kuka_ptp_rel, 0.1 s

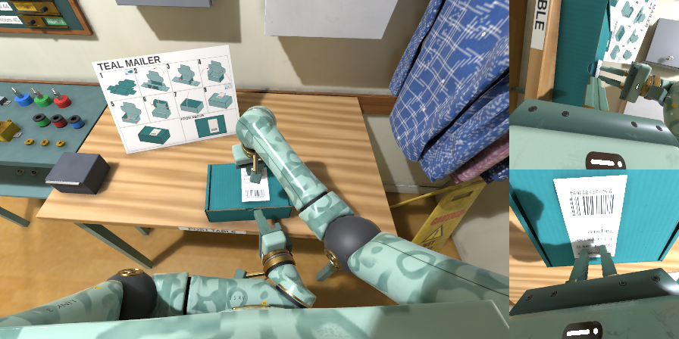R joints 36 -10 -29 69 42 -115 59, 506 -21 894, 16 2 -99, -18 98 -1, 22. L joints 28 -2 -97 78 -1 -130 59, 363 -26 893, 94 25 -24, 25 0 97, 0. Torso joints 428. Base. Camera 109 -3 1455, 58 -3 -82, -5 -100 0

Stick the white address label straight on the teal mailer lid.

R: PTP_REL {A1 -2.27, A2 0.08, A3 -0.06, A4 3.51, A5 -0.38, A6 -1.65, A7 1.36}
R: GRIP(21.8)
L: PTP_REL {A1 0.23, A2 0.38, A3 -0.48, A4 0.11, A5 -0.23, A6 0.61, A7 0.02}
L: GRIP(0.2)
